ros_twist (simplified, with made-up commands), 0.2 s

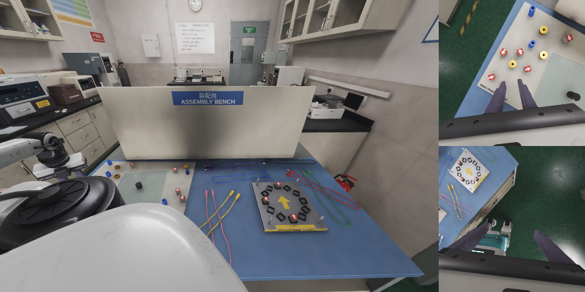R 335 -164 524, 0 0 -100, 0 -100 0, 128. L -96 782 87, 0 22 -98, 100 3 0, 33. Base. Head 54 32. Camera 123 72 572, 50 68 -53, 81 -59 0

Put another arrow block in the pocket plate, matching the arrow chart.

right_twist: {linear: {x: 0.000, y: 0.000, z: 0.000}, angular: {x: 0.00, y: 0.00, z: 0.00}}
right_gripper: {position: 0.128}
left_twist: {linear: {x: -0.204, y: 0.082, z: -0.018}, angular: {x: -0.03, y: -0.03, z: 0.51}}
left_gripper: {position: 0.033}
cmd_vel: {linear: {x: 0.000, y: 0.000}, angular: {z: 0.00}}
head: {pan: 0.00, tilt: 0.00}
